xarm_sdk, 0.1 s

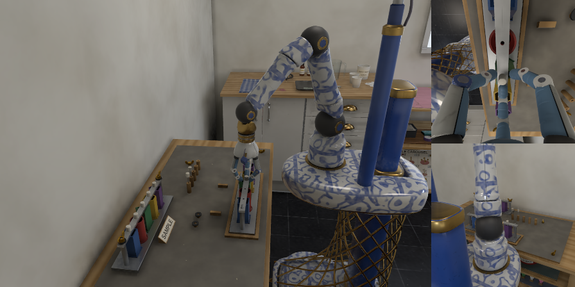R 365 201 1009, 0 2 -100, 87 -50 -1, 25, tips 0 -20 146, 18 10 147, -18 10 146. Base. Camera 271 1263 1681, 17 -88 -45, -98 -17 -4
arm.set_servo_cartesian([364.7, 201.2, 1008.6, -179.3, -1.0, 60.2])
arm.set_gripper_position(150)
arm.move_thumb(0.0, -20.1, 146.5)
arm.move_index(17.9, 10.2, 146.6)
arm.move_middle(-18.2, 10.3, 145.9)
base.move(0.0, 0.0, 0.0)

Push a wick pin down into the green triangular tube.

arm.set_servo_cartesian([365.7, 200.8, 1014.3, -179.3, -1.0, 60.2])
arm.set_gripper_position(162)
arm.move_thumb(0.0, -20.2, 146.5)
arm.move_index(17.3, 9.6, 146.6)
arm.move_middle(-20.9, 11.6, 146.9)
